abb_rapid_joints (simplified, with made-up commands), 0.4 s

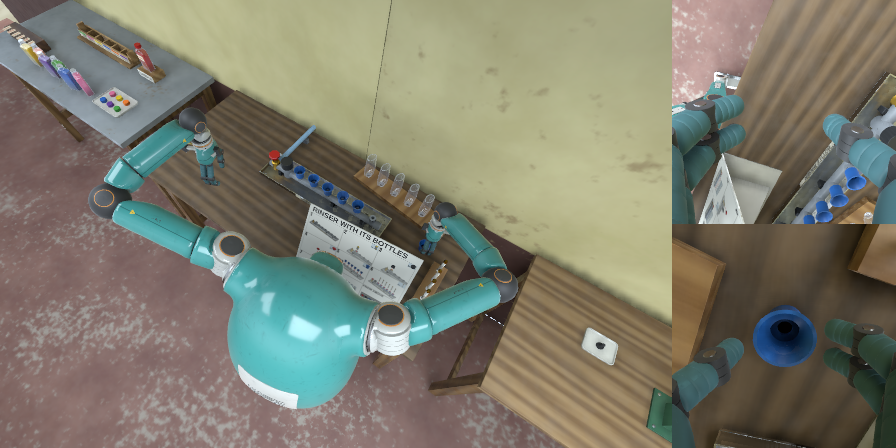R joints 82 68 -81 95 -90 73 35, 494 -287 57, 0 0 -100, -99 -17 0, 57, tips 0 -38 145, 12 36 146, -12 37 147. L joints 87 122 -61 114 -64 97 32, 299 470 315, 0 0 -100, 97 24 0, 56, tips 0 37 145, 12 -36 147, -12 -36 147. Torso joints 469. Base. Camera -178 -160 1219, 45 18 -88, 41 -91 3
T_ROB_R: MoveAbsJ [82.4,68.2,-80.7,94.9,-90.3,73.3,34.8], v10, fine, tool0;
T_ROB_R: g_MoveTo 57.4;
T_ROB_R: Set_thumb [0.0,-38.0,145.4];
T_ROB_R: Set_index [11.5,36.4,146.4];
T_ROB_R: Set_middle [-11.5,36.7,146.5];
T_ROB_L: MoveAbsJ [86.9,121.6,-61.0,114.4,-64.1,97.1,31.8], v10, fine, tool0;
T_ROB_L: g_MoveTo 56.0;
T_ROB_L: Set_thumb [0.0,37.1,145.3];
T_ROB_L: Set_index [11.5,-36.0,146.5];
T_ROB_L: Set_middle [-11.5,-35.9,146.5];
Set_torso [469.4];
Set_base [0.0,0.0,0.0];

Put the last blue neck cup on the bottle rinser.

T_ROB_R: MoveAbsJ [79.6,66.2,-81.6,93.2,-92.6,70.4,34.8], v80, fine, tool0;
T_ROB_R: g_MoveTo 43.9;
T_ROB_R: Set_thumb [0.0,-30.4,145.5];
T_ROB_R: Set_index [11.5,29.0,146.5];
T_ROB_R: Set_middle [-11.5,29.2,146.6];
T_ROB_L: g_MoveTo 56.1;
T_ROB_L: Set_thumb [0.0,37.4,145.4];
T_ROB_L: Set_index [11.5,-36.1,146.5];
T_ROB_L: Set_middle [-11.5,-36.0,146.5];
Set_base [0.1,0.1,0.0];
